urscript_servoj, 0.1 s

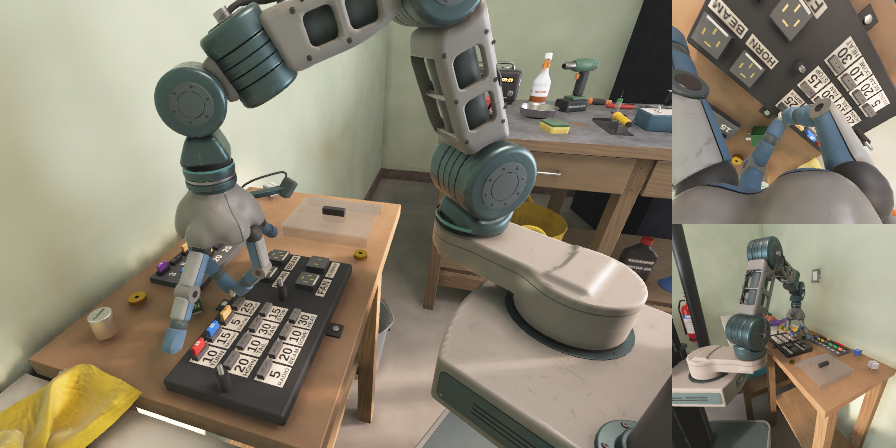R joints 4 -65 17 102 1 61 -59, 411 318 59, 0 -1 -100, -48 87 -1, 160, tips 0 -126 136, 9 0 153, 0 126 136, -9 0 154. Torso joints 529. Base. Camera 20 482 387, 63 -60 -50, -69 -72 -2
servoj([0.0726, -1.1363, 0.3021, 1.7863, 0.0121, 1.0559, -1.0239])
rq_move(0)
set_thumb([0.000, -0.126, 0.136])
set_index([0.009, 0.000, 0.153])
set_middle([0.000, 0.126, 0.136])
set_ring([-0.009, 0.000, 0.154])
set_torso([0.529])
set_base([0.000, 0.000, 0.0000])

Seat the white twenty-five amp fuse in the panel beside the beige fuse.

servoj([0.0763, -1.1373, 0.3092, 1.7951, 0.0021, 1.0413, -1.0196])
set_index([-0.007, 0.000, 0.143])
set_ring([0.007, 0.000, 0.143])
